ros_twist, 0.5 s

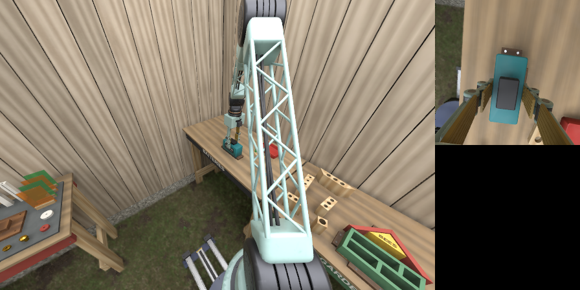R 680 -470 86, 0 0 -100, -1 -100 0, 65. Base. Camera 49 157 740, 63 -48 -61, -61 -79 0

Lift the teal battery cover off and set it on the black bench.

twist: {linear: {x: 0.004, y: -0.001, z: 0.161}, angular: {x: 0.00, y: 0.00, z: 0.00}}
gripper: {position: 0.055}
cmd_vel: {linear: {x: 0.000, y: 0.000}, angular: {z: 0.000}}
